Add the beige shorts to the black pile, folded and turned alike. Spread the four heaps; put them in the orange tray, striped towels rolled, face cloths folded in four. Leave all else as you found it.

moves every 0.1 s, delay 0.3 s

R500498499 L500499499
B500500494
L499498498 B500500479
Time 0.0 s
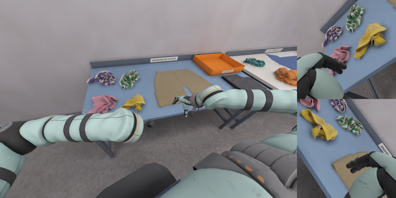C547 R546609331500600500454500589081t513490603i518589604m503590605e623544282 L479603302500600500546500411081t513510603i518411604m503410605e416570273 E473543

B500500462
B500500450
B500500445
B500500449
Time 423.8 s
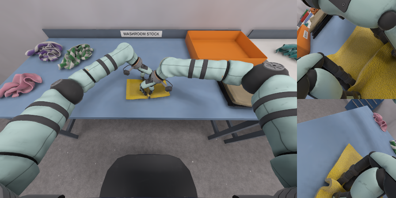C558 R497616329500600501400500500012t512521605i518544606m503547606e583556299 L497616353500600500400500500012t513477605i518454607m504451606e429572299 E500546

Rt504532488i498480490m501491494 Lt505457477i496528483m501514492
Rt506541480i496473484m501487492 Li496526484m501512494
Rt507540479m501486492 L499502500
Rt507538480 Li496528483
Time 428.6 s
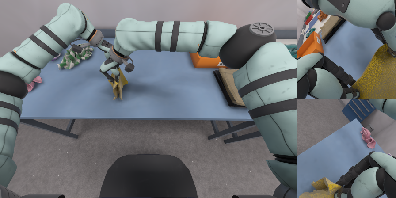C558 R462583323501600500400501500002t510526605i518539604m503541607e554534302 L461583347500600500400500500001t514473605i519457606m503460603e400555290 E500546

R500498498
hold
hold
hold
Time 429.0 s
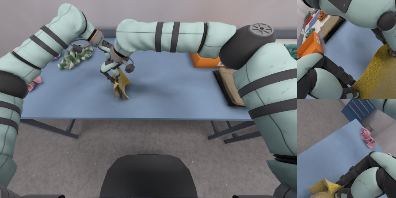C558 R462584323500600500400500500002t510526605i518539604m503541607e554535302 L461583347500600500400500500001t514473605i519457606m503460603e399555290 E500546

hold
hold
hold
hold
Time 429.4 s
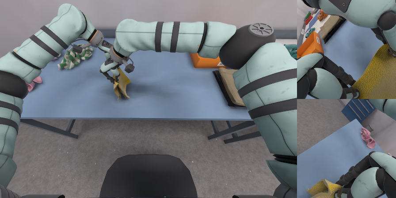C558 R461583323500600500400500500002t510526605i518539604m503541607e554535302 L461583347500600500400500500001t514473605i519457606m503460603e399555290 E500546

hold
hold
hold
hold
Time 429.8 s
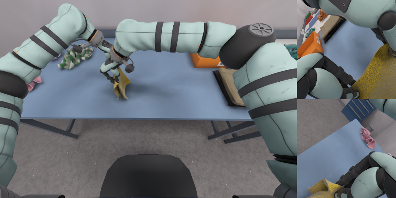C558 R461583323500600500400500500002t510526605i518539604m503541607e554535302 L461583347500600500400500500001t514473605i519457606m503460603e399555290 E500546

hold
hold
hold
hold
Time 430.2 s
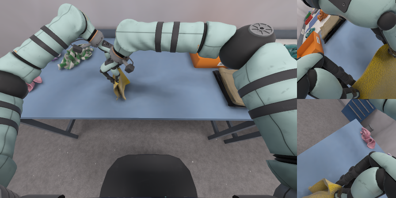C558 R461583323500600500400500500002t510526605i518539604m503541607e554535302 L461583347500600500400500500001t514473605i519457606m503460603e399555290 E500546

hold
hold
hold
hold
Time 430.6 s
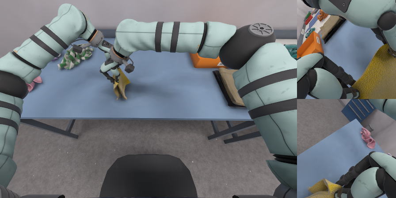C558 R461583323500600500400500500002t510526605i518539604m503541607e554535302 L461583347500600500400500500001t514473605i519457606m503460603e399555290 E500546

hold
R507504498 L506504499
R512510498 L512510499
R514512498 L514512499
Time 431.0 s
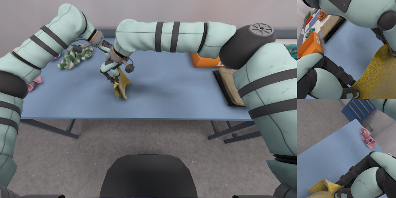C558 R461583323500600500400500500002t510526605i518539604m503541607e554535302 L461583347500600500400500500001t514472605i519457606m503460603e399555290 E500546

R514512497 L514512499
R517509498500500503500 L516510499500500502500
R520508498499500505500 L519507499500500505500
R521507498500500505500 L522506499501500506500
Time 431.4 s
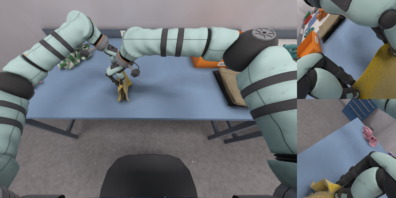C558 R466588322500600500400500500002t510526605i518539604m503541607e558537303 L466588347500600500400500500001t514472605i519457606m503460603e401557291 E500546

R522507498500500505500 L522507499501500506500
R522505499500500505500 L521505499500500505500
R521503499499500505500 L521502499500500505500
R521502498499500505500 L521501499501500505500t505460477
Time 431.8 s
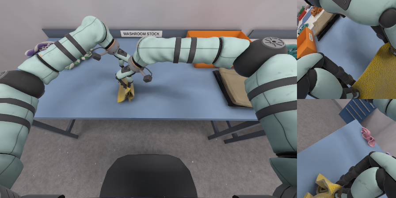C558 R474592322493600500400493500001t510526605i518539604m503541607e568541302 L474593347493600500400493500001t514473605i519457606m503460603e407558294 E500546

R522502498500500505500 L521501499501500505500
R521502498500500505500 L521501499500500505500
R520502498500500505500e521510492 L520501499500500505500
R512500498 L512500499
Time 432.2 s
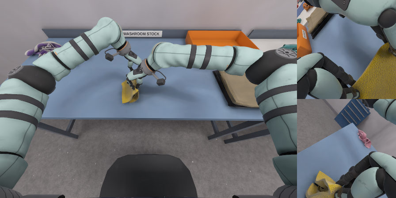C558 R483594322485599500401485500001t510526605i518539604m503542607e579547300 L483595347485599500401485500001t514473605i519457606m503461603e415557298 E500546

hold
hold
hold
R500499499
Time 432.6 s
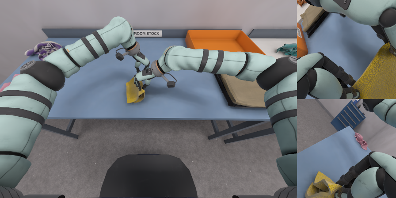C559 R489595322480598500402480500001t510527605i518539604m503542607e588550297 L489595347479598500402479500001t514473605i519458606m503461602e422555300 E500546

L500499499500500501500
R505502498500500502500 L505502499500500502500
R511507497500500503500 L511506498500500503500
R514509497500500504500 L514508498500500503500
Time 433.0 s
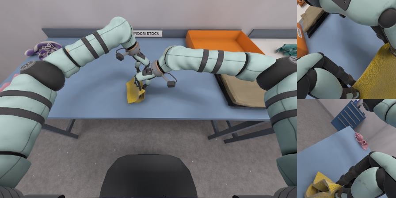C559 R490595322480598500402480500001t510527605i518539604m503542607e588550297 L489595347480598500402480500001t514473605i519458606m503461602e422556300 E500546

R515509498500500504500 L515509498501501504500
R515509497499500504500 L515509498501501504500
R515509497500500504500 L514508498500500504500
R513509497500500504500 L513508497500500504500
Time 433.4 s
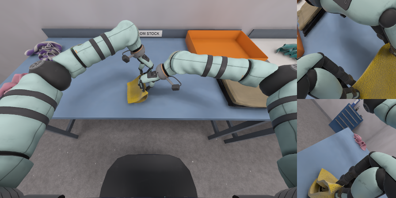C559 R494599322475597500403475500001t510527605i518539604m503542607e593554294 L494599346475597499403475500001t514473605i519458606m503461602e427556301 E500546

R512509497500500504500 L512509497501500504500
R511509497500500504500 L511508497501500504500t505459477
R511509496500500504500m503482489 L511508497500500504500
R511509496500500504500 L511508497500500505500
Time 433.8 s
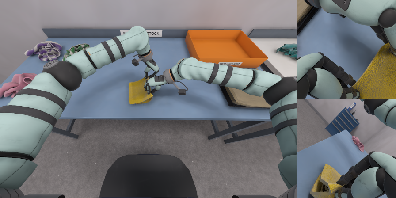C559 R500603321469595500405469500001t510527605i518539604m503542607e599560290 L500603346469595500405469500001t514473605i519458606m503461602e434557302 E500546

R511508497500500505500 L510508497501500505500
R511507497500500504500 L510507497501500504500t505459476m501508496
R511505496500500503500 L511505497500500503500
R511504496500500503500 L511504496500500503500
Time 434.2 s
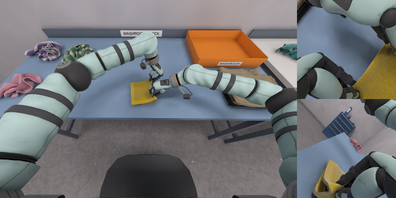C559 R505608320463593500407463500001t510527605i518539605m503542608e604566285 L505608345462593499407462500001t514473605i519458606m503461602e442557302 E500546

R511505496500501503500 L510504496501500503500
R513506496 L512505497501500502500
R515507497500500501500e507504491 L515506497
R510504497 L511504497
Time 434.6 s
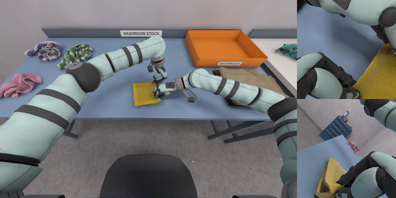C559 R510610319458591500409458500001t510527605i518539605m503542608e608571279 L510611344458591499409458500001t514473605i519458606m504461603e449558302 E500546

R503501498
Lm500508495
hold
hold
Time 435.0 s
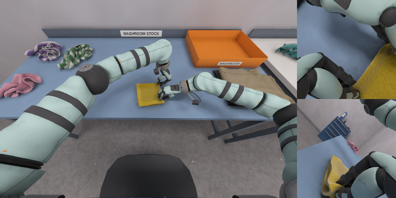C559 R515613318456590500410456500001t510527605i518539605m503542608e611573275 L515613343456590500410456500001t514473605i519458606m504461603e456559300 E500546

Rt507534482i497481488m502488491 Lt503465482i496522487m500504497
Rt504514495i499503500m501506499 Lt501485494i499501498m500490501
Rt503493500i500520501m501518498 Lt499507499i500484500m500480502
Rt503486500i500522500m501517499 Lt499513499i500480500m500477502
Rt503482500i499521498m501516497 Lt499517500i498480498m500479501
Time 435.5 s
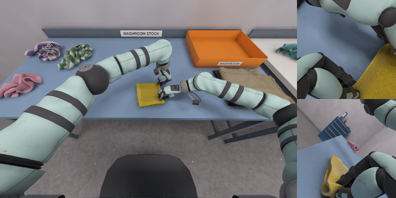C559 R515613319456590500410456500001t510527605i518539605m503542608e611573275 L515613343457590500410457499001t514473605i519458606m504461603e456559300 E500546

Rt501487500i499512499m500510499 Li499487499m500489501
Rt500496500i500504500m500504499 Lt500505500i499496499m500497500
Lt500500501i500501500
Lm500502500
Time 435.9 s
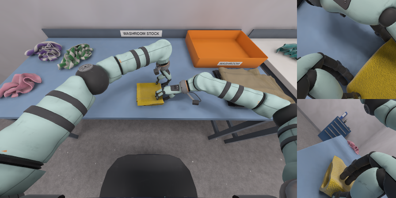C559 R515613318456590500410456500030t513518604i518561605m504560606e611573275 L515613343456590500410456500030t513482604i518439606m503438605e456559300 E500546

Ri500499500 Lt500499500
hold
hold
hold
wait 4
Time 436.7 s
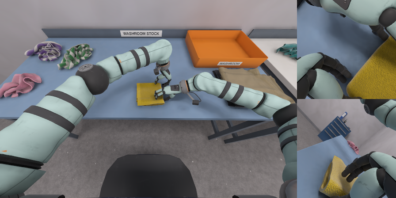C559 R515613318456590500410456500038t513514604i518564605m504564605e611573275 L515613343456590500410456500038t513486604i518436605m503436605e456559300 E500546

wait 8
R498498499 L498498499
hold
L498498498
hold
hold
R502492499t500499500i500502500m500502500 L501488499500500498500
R506485500t500495500i500505500m500506500 L502478499500500497500
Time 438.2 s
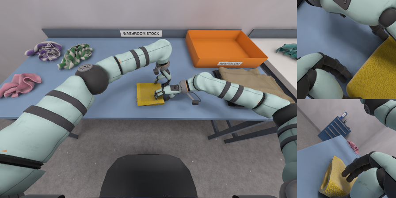C559 R515613318456590500410456500038t513514604i518564605m504564605e611573275 L515613343456590500410456500038t513486604i518436605m503436605e456559300 E500546

R507482500 L502474498500500496500
R506483500 L501475498500499495500
R505490502 L492480500501495495500
R502496503 L482485500501490495500
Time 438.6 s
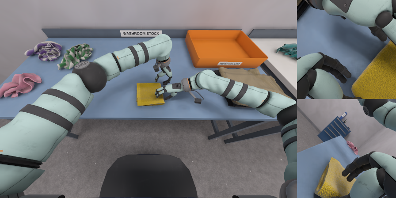C559 R517609319456590500410456500043t513512604i518567605m504567605e612571275 L516607343459591500409459500038t513486604i518436605m503436605e455557301 E500546

R501498503 L477487500501487495500e467495503
R501497503 L477487500501487495500e467494501
R501497503 L477487500501487495500e469496499
R502498503 L478487500501487495500e471497498
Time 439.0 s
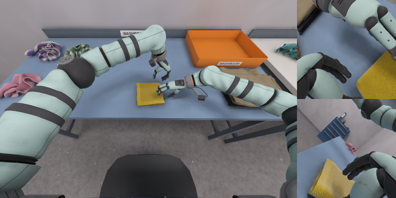C559 R519606320456590500410456500048t513509604i518569605m504570605e613569274 L512600344467594498406467489038t513486604i518436605m503436605e446554303 E500546

R502498503 L478487500501487495500
R501498503 L477488500501487495500
R501497503 L477487501501487494500
R501498503 L477487501501487495500
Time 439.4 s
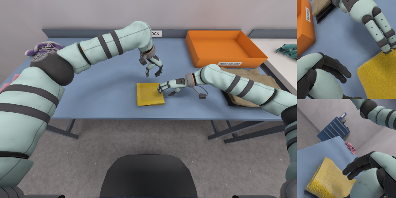C559 R520606322456590500410456500048t513509604i518569605m504570605e613569275 L503595344475597494408474469038t513486604i518436605m503436605e432551302 E500546

R501498504500500500500 L478487500501487495500
R502498503 L477488500502487495500
R502498503 L472490499502486497500
R501498504 L468492498502486498500
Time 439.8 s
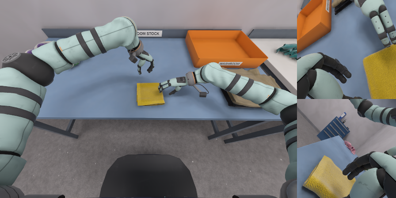C559 R521605324456590500410456500048t513509604i518569605m504570605e613569275 L493590345484598492415483451038t513486604i518436605m503436605e419549300 E500546

R500498504 L466493498502486498500
R500498504 L466493498502485498500
R500498504 L466493498502485499500
R500498504 L466493498502485499500
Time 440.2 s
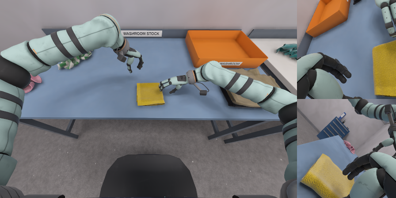C559 R522605326456590500410456500048t513509604i518569605m504570605e612569276 L481586344491599493427489433038t513486604i518436605m503436605e406547295 E500546

R501499504 L466493498502485498500
R501499504 L466493498502485498500
R501498504 L466493498502486499500
R501498504 L466493497502486499500
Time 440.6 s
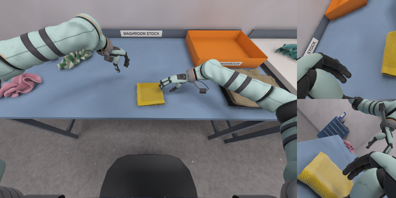C559 R522605328456590500410456500048t513509604i518569605m504570605e611569277 L466584344495600495444494417038t513486604i518436605m503436605e394544287 E500546

R501499504 L466493498502485499500
R500499503 L469494498502486499500
R500498502 L481495498502491499500
hold
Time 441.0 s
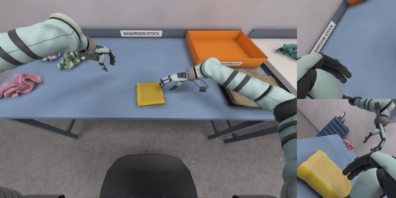C559 R523605331456590500410456500048t513509604i518569605m504570605e610570278 L451581343499600498464498407038t513486604i518436605m503436605e385541278 E500546

hold
hold
hold
hold
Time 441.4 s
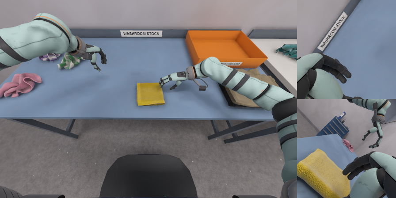C558 R523605332456590500410456500048t513509604i518569605m504570605e610570279 L444580343500600500475500403038t513486604i518436605m503436605e380539272 E500546

R501499498 L501499499
hold
hold
hold
R497506497500502501500t500505500i500495500m500495500
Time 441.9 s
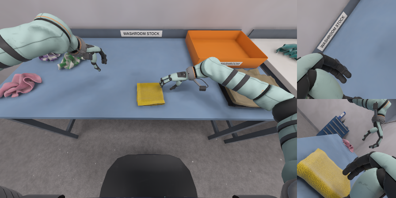C558 R523605331456590500410456500048t513509604i518569605m504570605e610570278 L444580343500600500474500403038t513486604i518436605m503436605e381539273 E500546

R493515494500504502500
R492518493500504502500e498512496
R492516494501504502500t500504500m500499500e498510497
R493512496t500512498i500493499m500497499
R495507498500501501500t500502500i500498500m500499500
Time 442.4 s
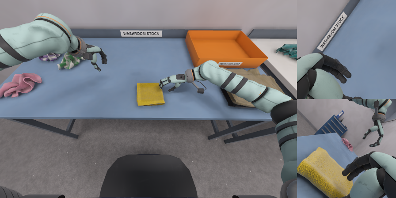C558 R522609330455589501411455503042t513512604i518566605m504567605e610573277 L444580343500600500474500403038t513486604i518436605m503436605e381539273 E500546

R495502499t500508499i500494500m500496500
R494499499t500494501i500503501m500500501
R493498500
R493498500
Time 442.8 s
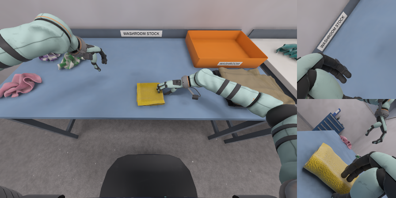C558 R519615329453588503412453506030t513520604i518561605m504564604e609576276 L444580343500600500474500403038t513486604i518436605m503436605e381539273 E500546

R496499499
hold
hold
R499500499t500505500i500494500m500495500
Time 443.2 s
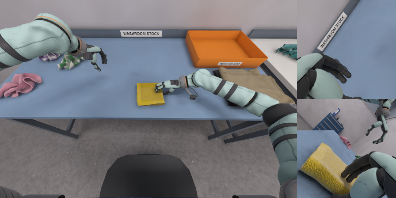C558 R516615330453588503412453506034t513517604i518563606m504564605e607577278 L444580343500600500474500403038t513486604i518436605m503436605e381539273 E500546

hold
R499500499i500494500m500495500
Rt500504500i500494500m500495500
R500499499t500504500i500494500m500495500
Ri500493500m500495500
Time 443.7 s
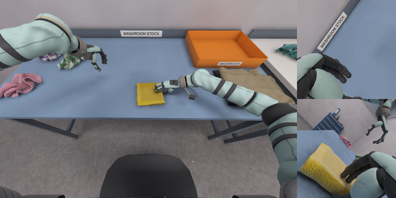C558 R515615329453588503412453506029t513519604i518560606m504561605e607577278 L444580344500600500474500403038t513486604i518436605m503436605e381539273 E500546

R500499499t500504500i500493500m500494500
R500500499t500504500i500493500m500494500
Rt500504500i500492499m500494499
R500500499t500505500i500491499m500493499
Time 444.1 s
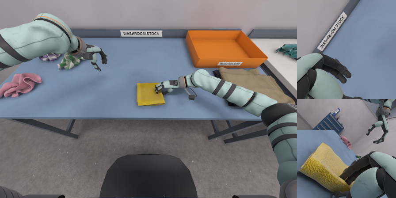C558 R515615329453588503412453506020t513523604i518554606m504556606e607577278 L444580343500600500474500403038t513486604i518436605m503436605e381539273 E500546

Rt500506499i500491498m500493499
R500501499t500505500i500496499
Rt500502499m500494499
Rm500493499
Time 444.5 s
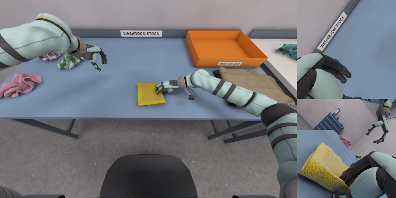C558 R515615330453588503412453506014t513524605i518549607m504551606e607577278 L444580344500600500474500403038t513486604i518436605m503436605e381539273 E500546

Rt501511497i499489497m500496498
Rt502526491i498480492m500491495
Rt505538481i497472485m501487492
Rt506540478i497470483m501486492 L501498499
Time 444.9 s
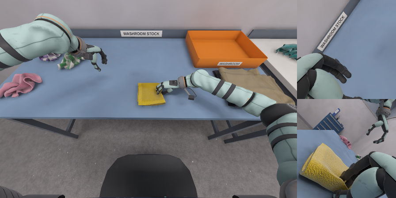C558 R515616330453588503412453506011t513524605i518548607m503547607e607577278 L444580344500600500474500403038t513486604i518436605m503436605e381539273 E500546

hold
hold
Rm500486492
Rt506537478i497470483m501485492
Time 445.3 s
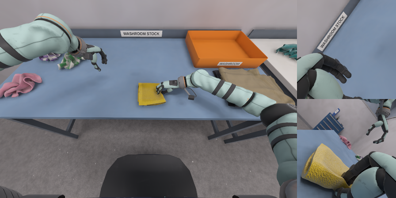C558 R515615330453588503412453506005t512529604i518546606m505546605e607577278 L444580344500600500474500403038t513486604i518436605m503436605e381539273 E500546

R500501499
hold
Rt506538478
hold
hold
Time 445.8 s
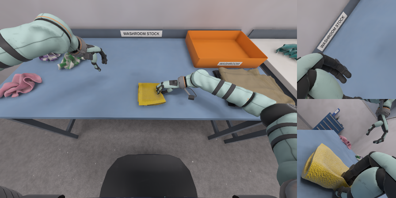C558 R515615330453588503412453506005t512529604i518546607m504546606e607577278 L444580344500600500474500403038t513486604i518436605m503436605e381539273 E500546

R499494499500500497500
R498487499500500495500
R497483500499500495500i496469483
R497481500499500496500
R497481499500500496500
R497480500500500495500i496470483m501484492
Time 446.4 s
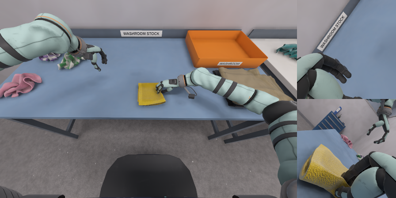C559 R514613330456590503410456506004t512529604i518546606m503546606e607574279 L444580344500600500474500403038t513486604i518436605m503436605e381539273 E500546

R496477500500500494500e496476511
R495474501500500493500t507540477e494472512
R494472501499500493500i496470482e491473512
R493472501499500493500m501485491e489475512
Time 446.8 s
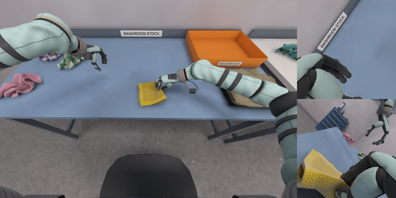C558 R513605330463593503408462507004t512528604i518544606m503545606e606566283 L444580343500600500474500403038t513486604i518436605m503436605e381539273 E500546

R493472501500500493500e489475511
R494472501500500493500
R500472503499505494500
R505473505499510496500
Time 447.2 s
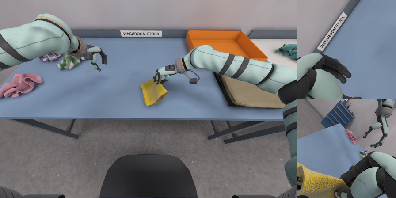C558 R511594331473596502404473507004t512528605i518544606m503545606e604554288 L444580344500600500474500403038t513486604i518436605m503436605e381539273 E500546

R507472505499511497500
R508472505500512497500
R508472505500512497500
R506474505500511498500
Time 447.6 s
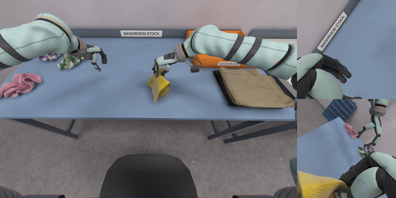C559 R511583333482598502403481515004t511528605i518543606m504545606e602542289 L444580343500600500474500403038t513486604i518436605m503436605e381539273 E500546

R504484503500507499500
hold
hold
hold
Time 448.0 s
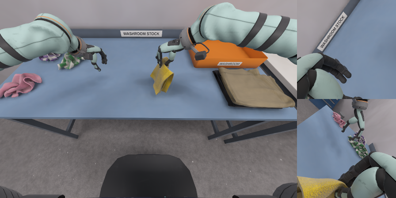C558 R514571336486599505406485532004t511528605i518543606m504545606e603532287 L444580343500600500474500403038t513486604i518436605m503436605e381539273 E500546

hold
hold
hold
hold
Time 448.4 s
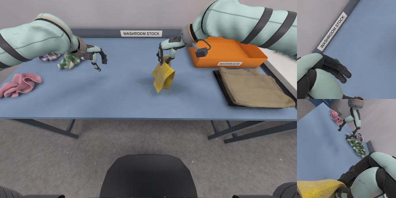C558 R514570336487599505407486534004t511528605i518543606m504545606e603531287 L444580343500600500474500403038t513486604i518436605m503436605e381539273 E500546

hold
hold
hold
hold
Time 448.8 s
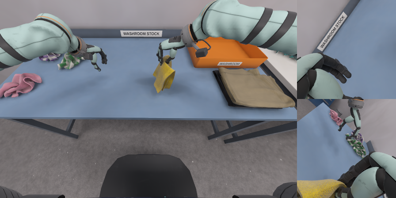C558 R514570336487599505407486534004t511528605i518543606m504545606e603532287 L444580343500600500474500403038t513486604i518436605m503436605e381539273 E500546

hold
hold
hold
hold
